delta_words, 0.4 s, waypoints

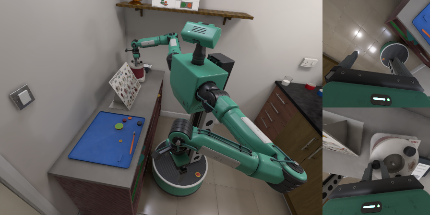R -222 693 1558, 1 100 0, -28 0 96, 24. L 90 586 341, 0 100 0, -37 0 93, 110. Base. Camera 900, 4 63 77, 100 -7 0

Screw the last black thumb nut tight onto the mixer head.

R near 1 tipaway 0 open 17 L left 1 near 1 tipaway 0 B501500500
